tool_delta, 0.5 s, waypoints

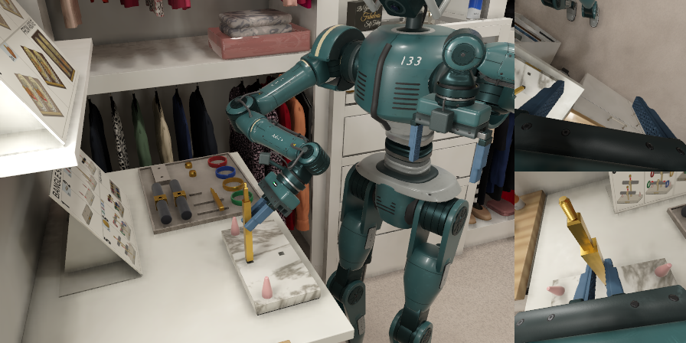R -41 571 859, -73 64 -25, -32 0 95, 15. L 330 375 736, 0 100 0, 64 0 -76, 110. Base. Camera 710, -2 46 89, 100 4 0

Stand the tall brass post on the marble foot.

R491500507500500500485
